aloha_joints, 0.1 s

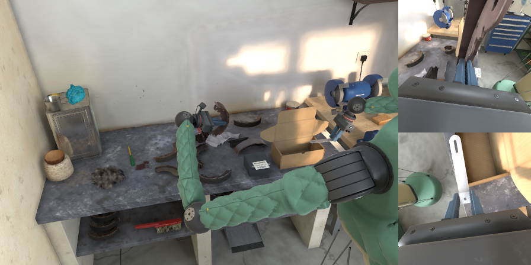R joints 62 69 -81 117 -94 58 -33, 656 -308 180, 9 40 -91, 97 -23 0, 23. L joints 37 40 -23 87 -61 83 -78, 821 267 334, -6 -96 -28, -98 11 -16, 3. Torso joints 826. Base. Camera -413 845 1209, 78 -28 -57, -36 -93 -4
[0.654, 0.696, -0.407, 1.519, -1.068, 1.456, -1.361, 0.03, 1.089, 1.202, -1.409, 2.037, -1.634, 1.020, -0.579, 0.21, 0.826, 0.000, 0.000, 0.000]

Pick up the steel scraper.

[0.654, 0.696, -0.406, 1.519, -1.067, 1.456, -1.360, 0.00, 1.076, 1.169, -1.408, 2.095, -1.775, 0.990, -0.285, 0.01, 0.826, 0.000, 0.000, 0.000]
